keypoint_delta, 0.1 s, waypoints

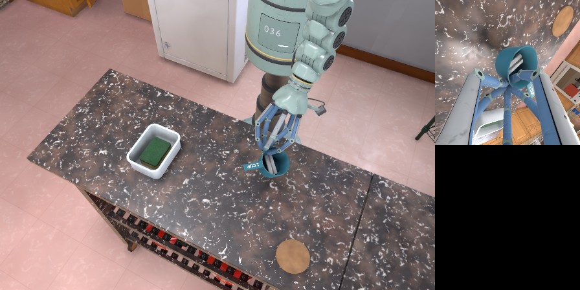R 131 827 511, -37 83 -43, -75 -53 -39, 0, tips 0 -6 189, 13 -4 191, 2 3 187, -5 6 189, -6 -2 189. Camera 948, -1 85 53, 100 1 0

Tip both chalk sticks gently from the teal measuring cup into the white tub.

R396455493493502509498496493t500511495i476508489m493490494r510486492l517505492
